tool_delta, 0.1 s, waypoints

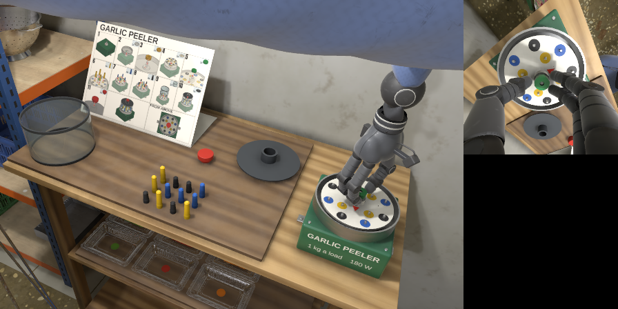R 341 594 635, 0 100 1, -87 0 -49, 32, tips 0 -28 177, 15 26 178, -15 26 178. Camera 752, 4 63 78, 100 -7 0

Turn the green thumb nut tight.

R499500500500501407499t500500499i500500500m500500500
